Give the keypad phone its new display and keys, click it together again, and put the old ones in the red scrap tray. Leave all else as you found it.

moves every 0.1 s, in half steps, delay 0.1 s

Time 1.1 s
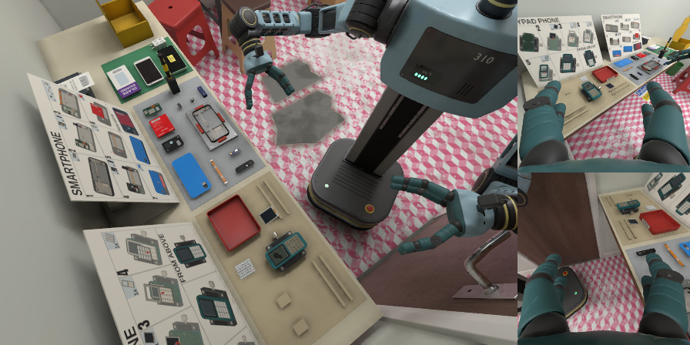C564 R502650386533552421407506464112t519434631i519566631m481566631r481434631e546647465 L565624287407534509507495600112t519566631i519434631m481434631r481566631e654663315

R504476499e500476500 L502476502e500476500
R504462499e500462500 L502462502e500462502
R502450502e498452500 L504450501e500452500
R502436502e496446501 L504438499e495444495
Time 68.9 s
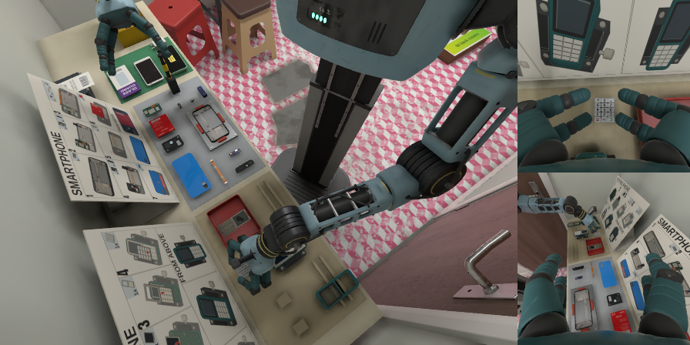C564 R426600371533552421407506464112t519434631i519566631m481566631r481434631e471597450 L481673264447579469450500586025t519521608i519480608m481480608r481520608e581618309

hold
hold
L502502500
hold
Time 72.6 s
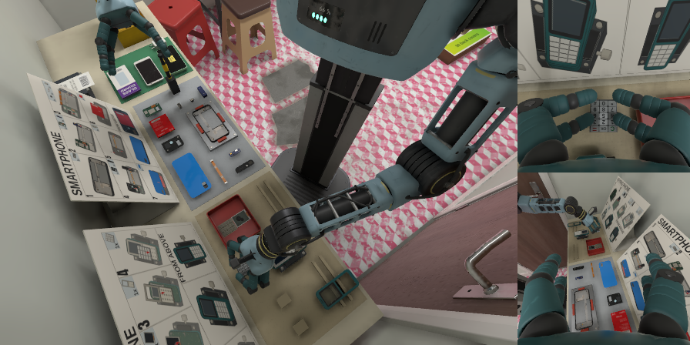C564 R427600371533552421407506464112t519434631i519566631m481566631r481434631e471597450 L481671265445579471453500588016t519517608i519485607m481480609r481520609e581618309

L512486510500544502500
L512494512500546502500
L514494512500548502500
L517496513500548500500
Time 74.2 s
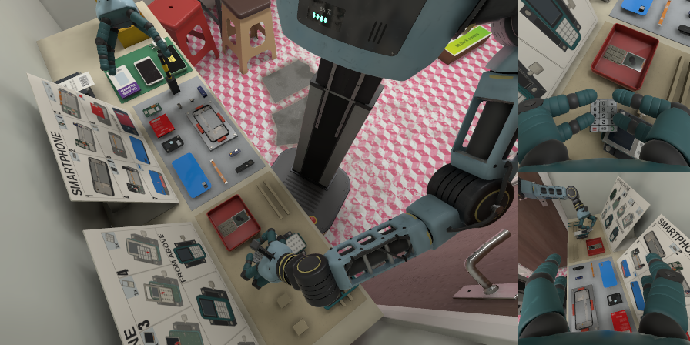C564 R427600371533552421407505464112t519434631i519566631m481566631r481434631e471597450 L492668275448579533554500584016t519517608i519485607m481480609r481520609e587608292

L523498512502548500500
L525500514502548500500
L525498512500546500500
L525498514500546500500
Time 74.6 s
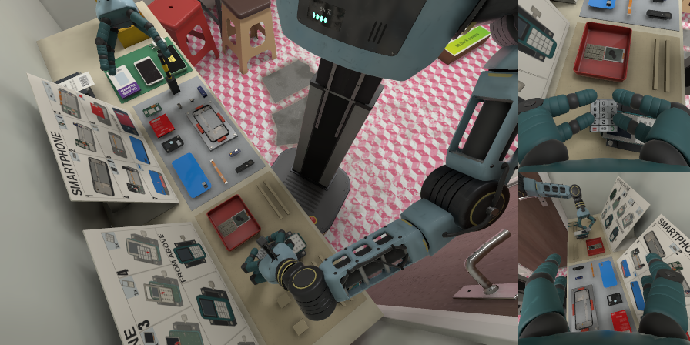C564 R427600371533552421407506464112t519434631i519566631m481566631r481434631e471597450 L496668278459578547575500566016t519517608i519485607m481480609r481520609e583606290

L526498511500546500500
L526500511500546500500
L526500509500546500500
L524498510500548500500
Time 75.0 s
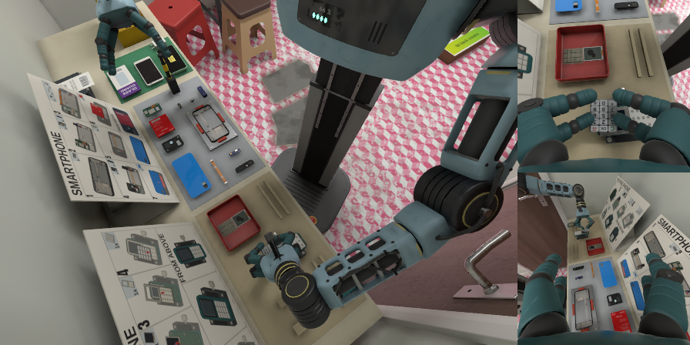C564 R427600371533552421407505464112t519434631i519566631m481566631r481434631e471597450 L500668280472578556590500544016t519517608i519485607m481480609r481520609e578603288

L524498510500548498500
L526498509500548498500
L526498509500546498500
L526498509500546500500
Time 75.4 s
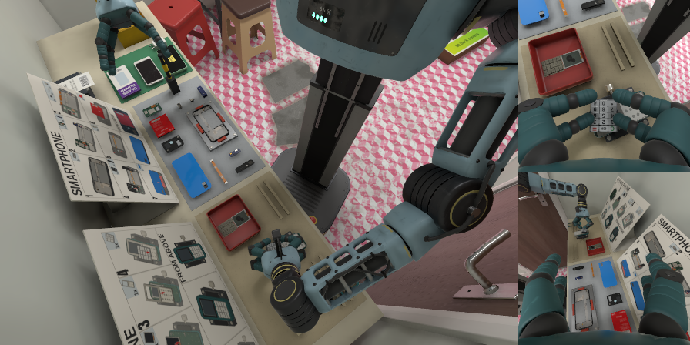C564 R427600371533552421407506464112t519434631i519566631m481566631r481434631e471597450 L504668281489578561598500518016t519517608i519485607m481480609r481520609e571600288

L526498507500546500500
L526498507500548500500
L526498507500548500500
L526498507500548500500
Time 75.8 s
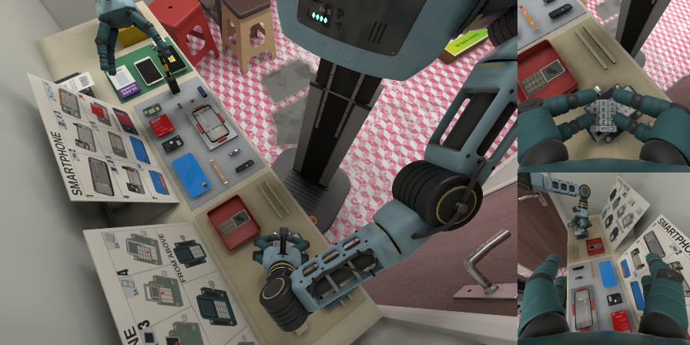C564 R427600371533552421407505464112t519434631i519566631m481566631r481434631e471597450 L508668283505578562600501491016t519517608i519485607m481480609r481520609e566598288

L528500507498546500500
L526498507498546500500
L528498507498546500500
L525498505500546500500
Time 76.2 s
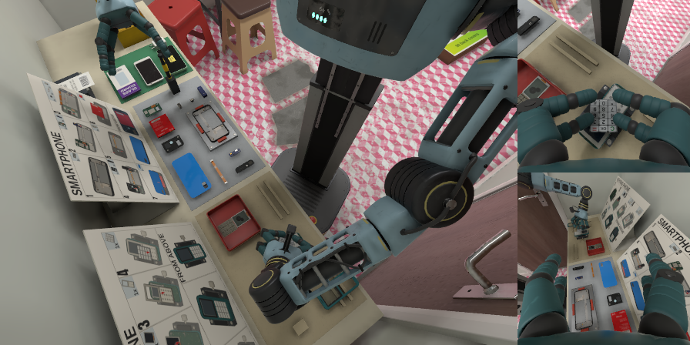C564 R427600371533552421407506464112t519434631i519566631m481566631r481434631e471597450 L513668284521579558593501464016t519517608i519485607m481480609r481520609e562596289

L525500505500546498500
L523498506500548498500
L523498504500548500500e488492500
L521498502500548500500
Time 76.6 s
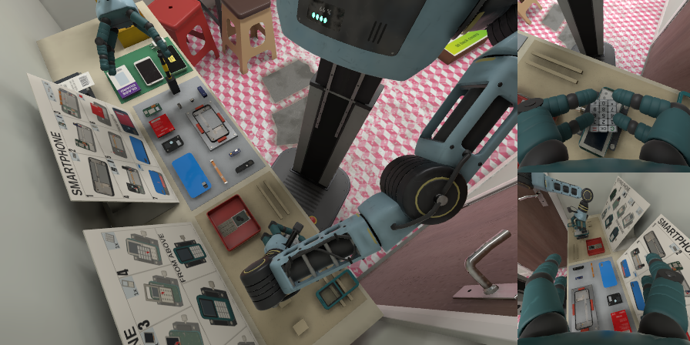C564 R427600371533552421407506464112t519434631i519566631m481566631r481434631e471597450 L517668284536579550580500441016t519517608i519485607m481480609r481520609e560596290

L520502500500546500500
L518504501500542500500
L517504503500536500500
L515508503500526500500
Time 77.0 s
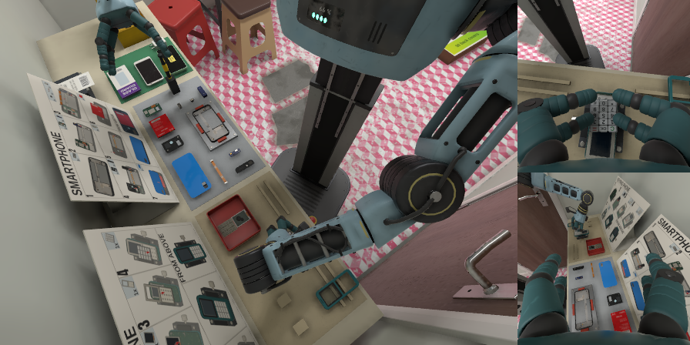C564 R427600371533552421407506464112t519434631i519566631m481566631r481434631e471597450 L520669284548579539562501422016t519517608i519485607m481480609r481520609e559595290

L513516504
L511520502
L509516502
hold
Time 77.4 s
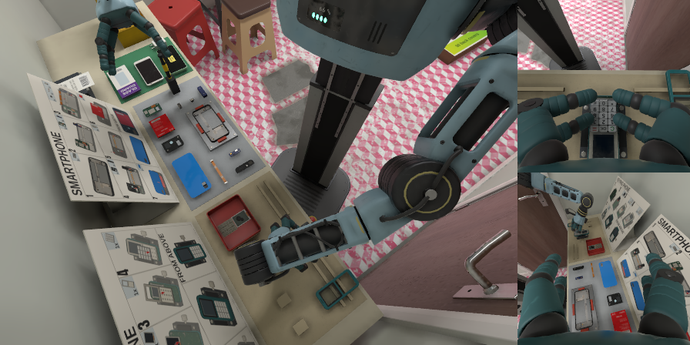C564 R427600371533552421407506464112t519434631i519566631m481566631r481434631e471597450 L522671285551578535555501417016t519517608i519485607m481480609r481520609e558596291

L504504501
hold
hold
hold
hold
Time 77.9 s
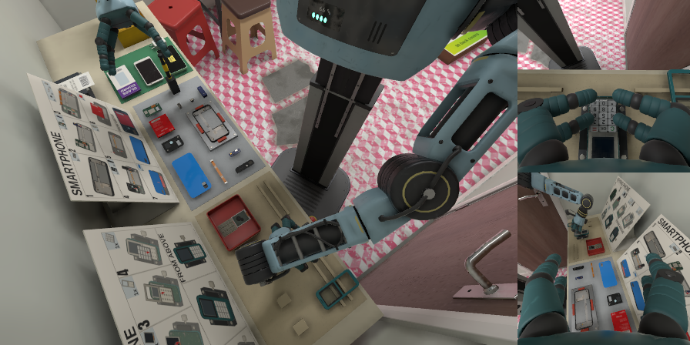C564 R427600371533552421407506464112t519434631i519566631m481566631r481434631e471597450 L522672285551579535555501417016t519517608i519485607m481480609r481520609e558596291

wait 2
L502504502
L500508500
L500510502
L500510500
L502508498500498500500
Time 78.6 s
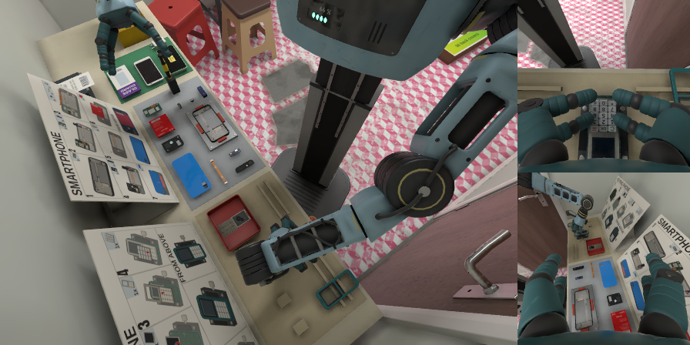C564 R427600371533552421407506464112t519434631i519566631m481566631r481434631e471597450 L521673285551578535555501417016t519517608i519485607m481480609r481520609e557596292

L503506495
L506502499498500500500
L507502503498504500500
L505502505500502500500
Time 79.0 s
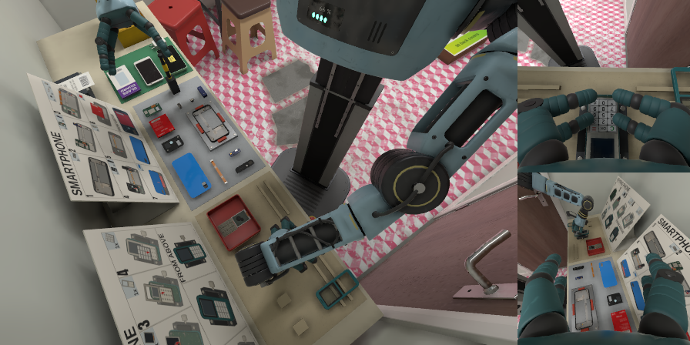C564 R427600371533552421407506464112t519434631i519566631m481566631r481434631e471597450 L522674284551579535556500417016t519517608i519485607m481480610r481520609e555596293

L503500508500498500500
L499500504500498500500
L498500502500502500500
L500500498500502500500
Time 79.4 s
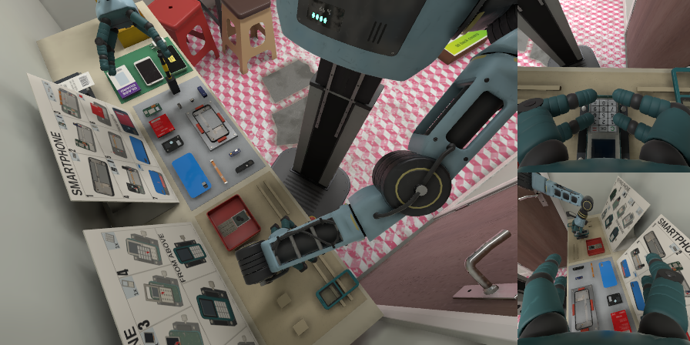C564 R427600371533552421407505464112t519434631i519566631m481566631r481434631e471597450 L522675285551579535556500417016t519517608i519485607m481480609r481520609e556596293

L502500498500500500500
L504500499
hold
hold
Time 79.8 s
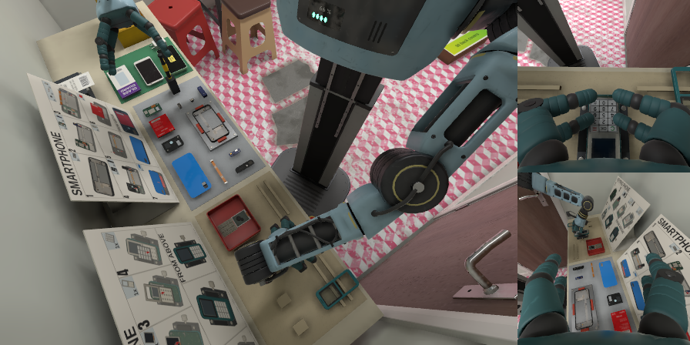C564 R427600371533552421407506464112t519434631i519566631m481566631r481434631e471597450 L521675285551579534556500417016t519517608i519485607m481480609r481520609e555596294

L504500501
hold
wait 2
Li500499501m500504498r500496498
Lt500504502i500494503m500499500r500501500
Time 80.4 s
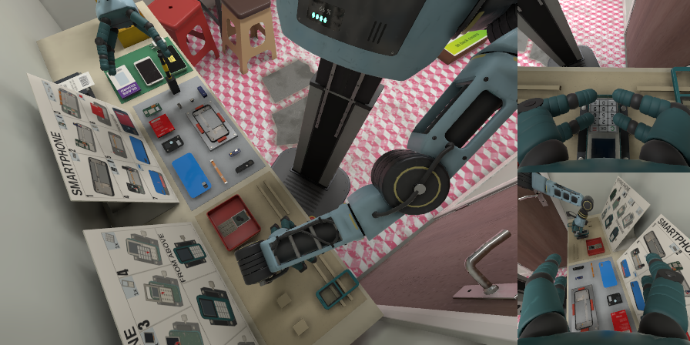C564 R427600371533552421407506464112t519434631i519566631m481566631r481434631e471597450 L521675285551579534556500417016t519517608i519485607m481480609r481520609e556596293

Lt500509504i500489505m500494502r500506502
Lt500510503i500489504m500493502r500508502
Lt500507502m500492503r500508503
Lt500503501m500492503r500508503
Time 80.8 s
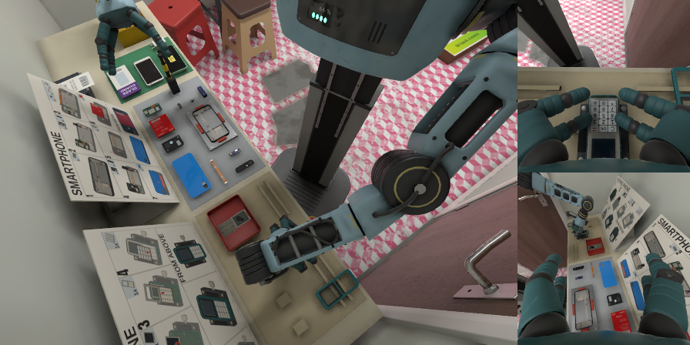C564 R427600371533552421407506464112t519434631i519566631m481566631r481434631e471597450 L522675285551579534556500417034t519526611i519475611m481476610r481524610e556596293

Lm500497501r500503501
hold
Lm500501499
L502494502r500499500
L502482502
L502464500
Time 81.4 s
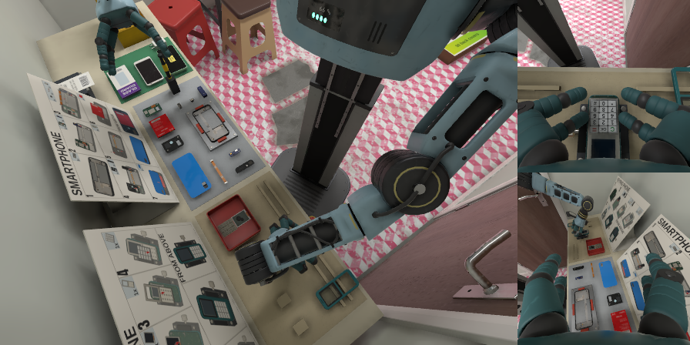C564 R427600371533552421407506464112t519434631i519566631m481566631r481434631e471597450 L522675285552578535556500417038t519528612i519473611m481473612r481528612e556596293

L502458502500492502500
L503468504500478500500
L501482506502464500500r500501500
L499492506502456500500
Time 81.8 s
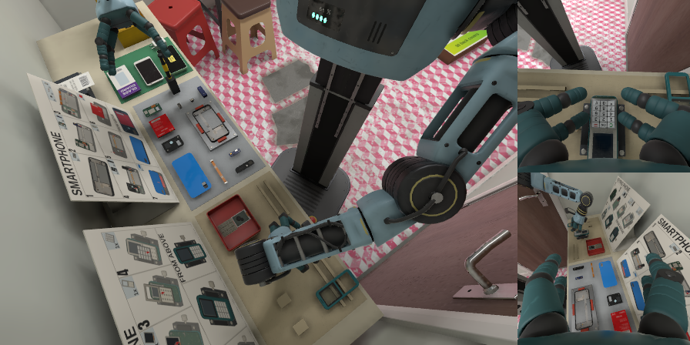C564 R427600371533552421407506464112t519434631i519566631m481566631r481434631e471597450 L521669285549579536559500419038t519528612i519473611m481473611r481527612e561596289

L497496507502452500500
L497498505500452500500
L497500505500452500500
L497500505500452502500
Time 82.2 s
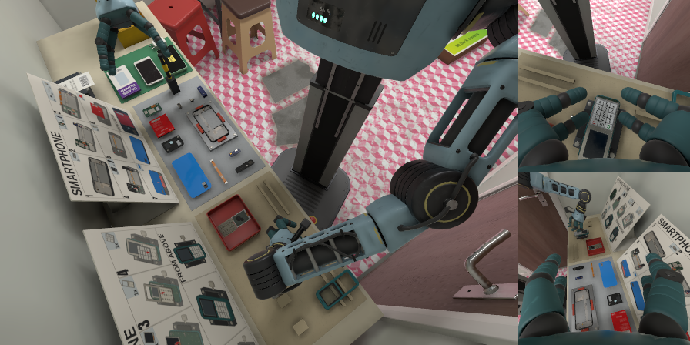C564 R427600371533552421407506464112t519434631i519566631m481566631r481434631e471597450 L520668286539579548578500437038t519528612i519473611m481473611r481528612e565597288

L497500505500452502500e539508489
L497500505500452500500
L496498503500452500500
L494498503500452502500
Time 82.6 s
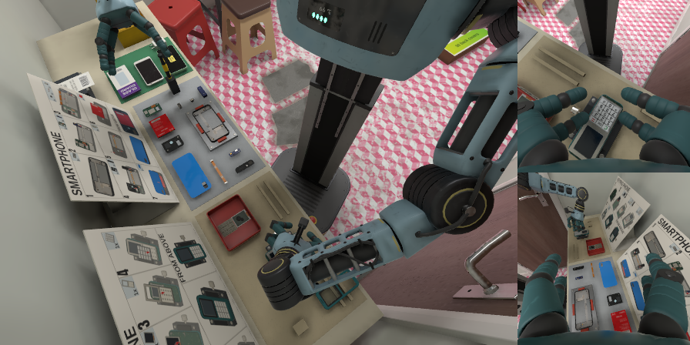C564 R427600371533552421407506464112t519434631i519566631m481566631r481434631e471597450 L519668287524579557592500461038t519528612i519473611m481473611r481528612e571599287

L496498503500454502500
L496500503500454502500
L496500503502452502500
L494500503502452500500
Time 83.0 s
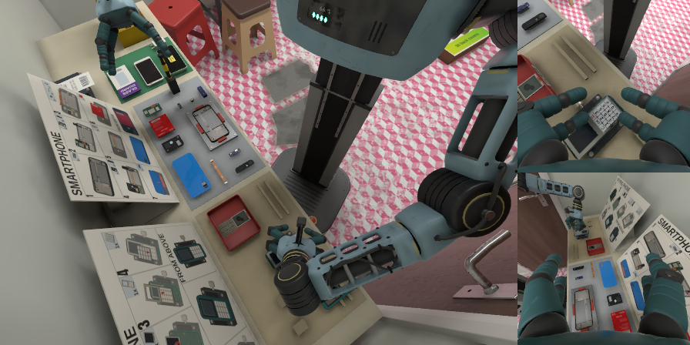C564 R427600371533552421407506464112t519434631i519566631m481566631r481434631e471597450 L517668287508579561599500487038t519528612i519473611m481473611r481528612e579601286

L494498501500452500500
L496498501500452500500
L496498501500452502500
L496500501500454502500
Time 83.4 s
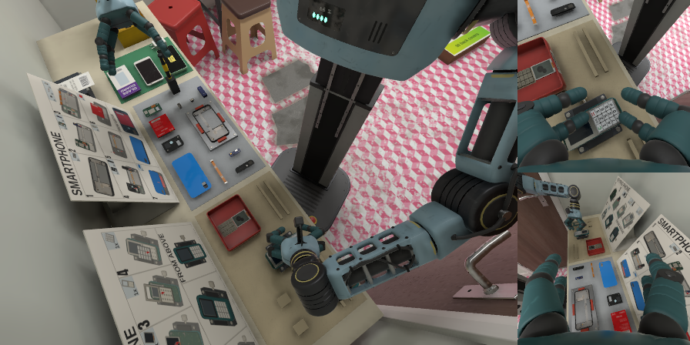C564 R427600371533552421407506464112t519434631i519566631m481566631r481434631e471597450 L516668288491579561599500515038t519528612i519473611m481473611r481528612e587604287

L496500499500454502500
L496500499500454502500
L496500499500452502500e548506509
L496498499500452502500
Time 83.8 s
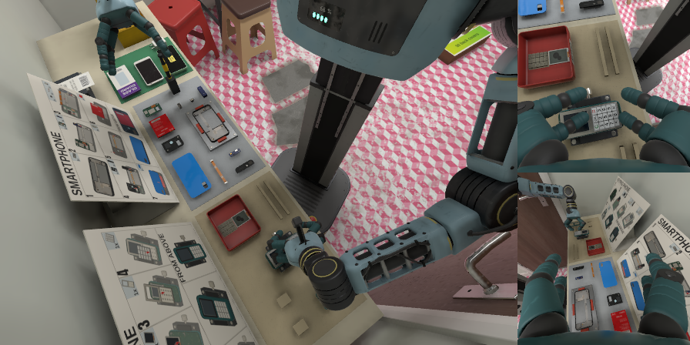C564 R427600371533552421407506464112t519434631i519566631m481566631r481434631e471597450 L514668287475579556591501541038t519528612i519473611m481473611r481528612e595606290

L496498499500452502500
L496498499500452502500
L498500498500452500500
L497500496500452500500
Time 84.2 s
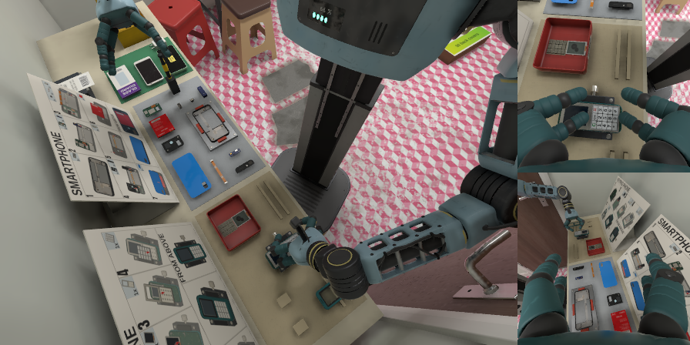C564 R427600371533552421407506464112t519434631i519566631m481566631r481434631e471597450 L512668287460579546576501565038t519528612i519473611m481473611r481528612e603607292

L497500496500454502500
L497498496500454502500
L498498498500454502500
L497498496500456502500
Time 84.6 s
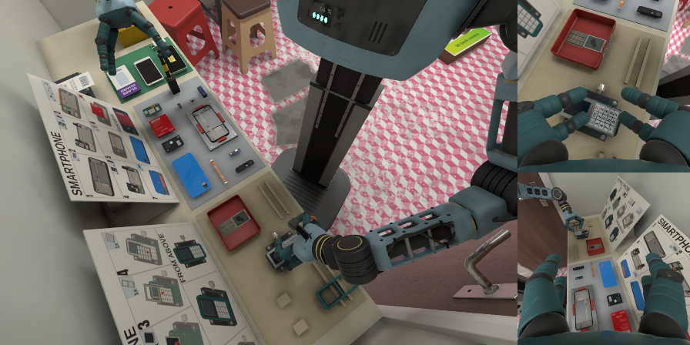C564 R427600371533552421407506464112t519434631i519566631m481566631r481434631e471597450 L511668286449579534556501583038t519528612i519473611m481473611r481528612e609608295

L497500496500458502500
L500500498500458502500
L500500498500460500500
L501498496500460500500
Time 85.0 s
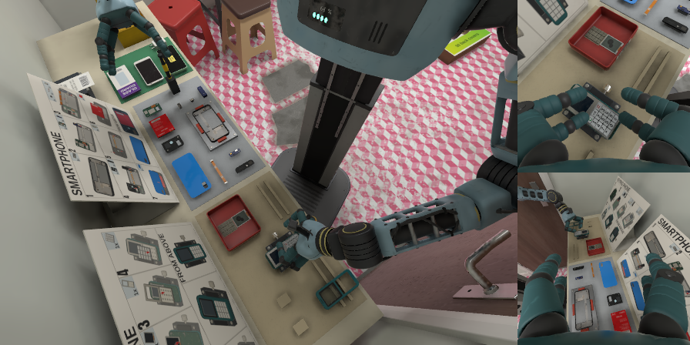C564 R427600371533552421407506464112t519434631i519566631m481566631r481434631e471597450 L511668285442579520534501594038t519528612i519473611m481473611r481528612e613609299

L499498496500460500500
L499500496500460500500
L501500496500460500500
L501498496500460500500
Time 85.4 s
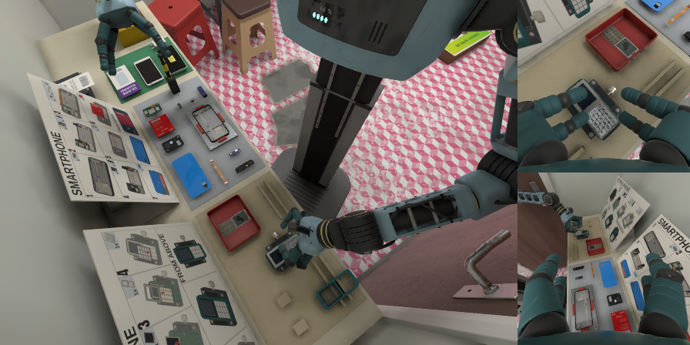C564 R427600371533552421407506464112t519434631i519566631m481566631r481434631e471597450 L510668284439579507511500599038t519528612i519473611m481473611r481528612e616611303

L502498498498460500500
L501500496498460500500
L502500498498460500500
L503500495500460500500
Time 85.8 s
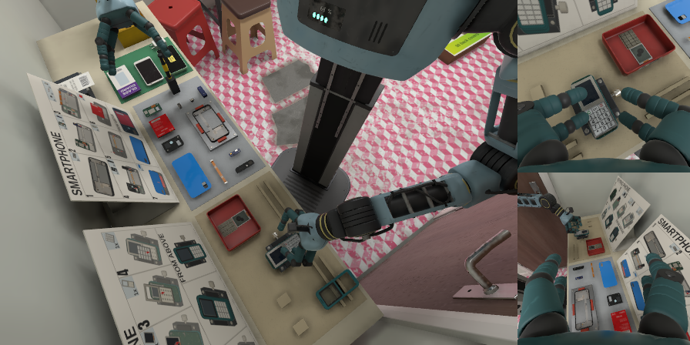C564 R427600371533552421407506464112t519434631i519566631m481566631r481434631e471597450 L510668283439579492488500599038t519528612i519473611m481473611r481528612e616614309

L504500497500460500500
L503500495500460500500e486520547
L503500495500462500500
L503500495500462500500
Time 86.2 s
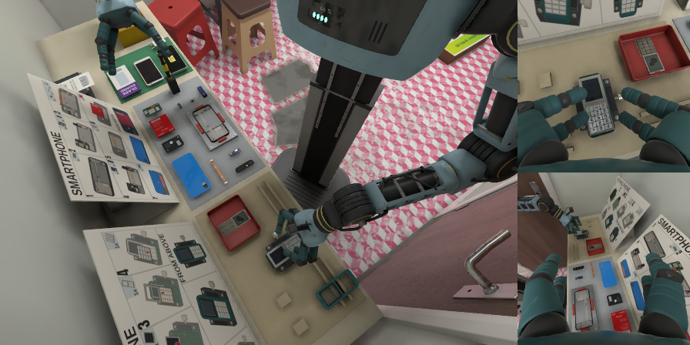C564 R427600371533552421407506464112t519434631i519566631m481566631r481434631e471597450 L510668281442579479465500594038t519528612i519473611m481473611r481528612e614617318

L504500497498466500500
L502500500498474500500
L502498500498484500500
L502500500500492500500
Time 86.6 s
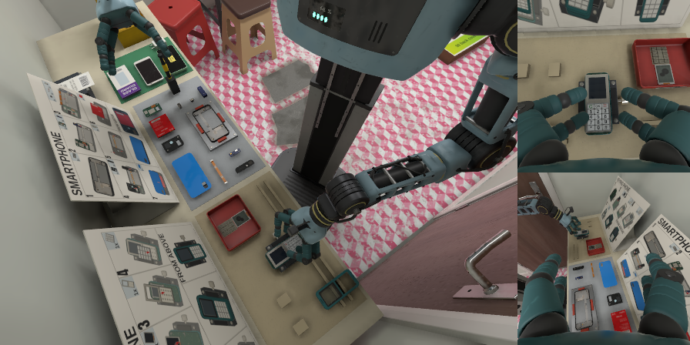C564 R427600371533552421407506464112t519434631i519566631m481566631r481434631e471597450 L511668280447579468448500585038t519528612i519473611m481473611r481528612e611620325

L502500500500496500500
L502500500
hold
hold
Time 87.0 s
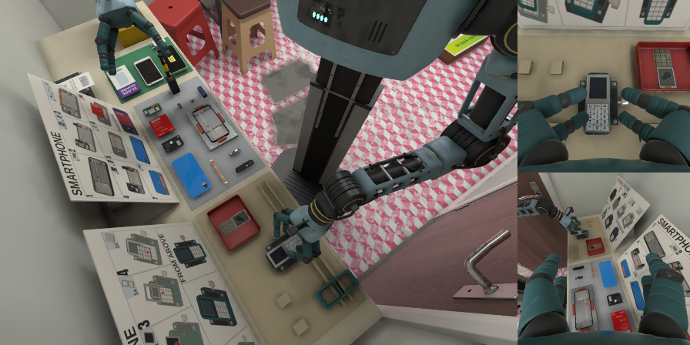C564 R427600371533552421407506464112t519434631i519566631m481566631r481434631e471597450 L511668280449579466445500583038t519528612i519473611m481473611r481528612e610621326

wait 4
L511500492t500498499i500502499m500502499r500498499
L521500482502500498500t500496499i500505498m500505498r500495498
L540500462503500495500t500500499i500500499m500500499r500499499
L557500445505500493500t500501500i500499501m500499501
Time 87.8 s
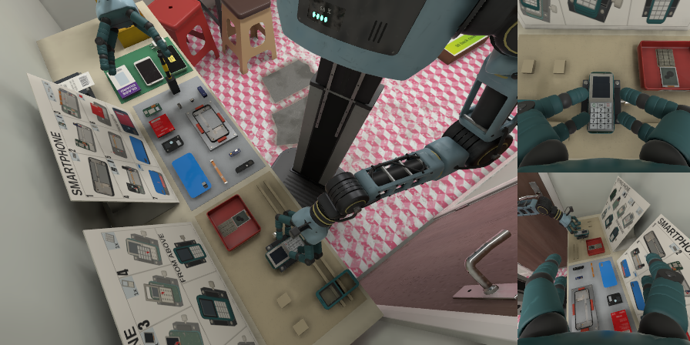C564 R427600371533552421407506464112t519434631i519566631m481566631r481434631e471597450 L512668279449579466445500583034t519525611i519475610m481475610r481525611e611620326

L574502429507500493500e546472451
L586502417506500491500e551466444
L592500412506500491500i500499500m500499500
L591502410506500489500
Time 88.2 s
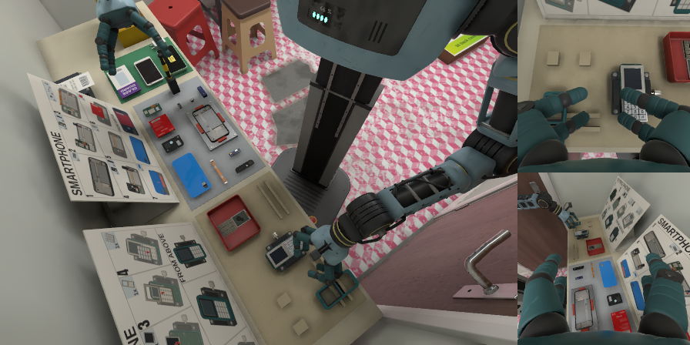C564 R427600371533552421407506464112t519434631i519566631m481566631r481434631e471597450 L525669267453583469445500583037t519527611i519474612m481473611r481526611e618617319

L584508417506500489500
L573518430504500491500
L551524454
L528524477502500498500
